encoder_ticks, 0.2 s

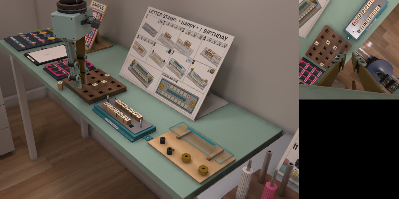R joints 3 43 112 -2 24 58, 746 -46 89, 0 -2 -100, -86 -52 1, 24. Torso joints 146. Camera 269 -940 615, 57 64 -52, 76 -65 4
2085,2541,3322,2021,2326,2706,24,146

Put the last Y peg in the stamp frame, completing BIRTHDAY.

2039,2538,3331,2052,2321,2637,24,146
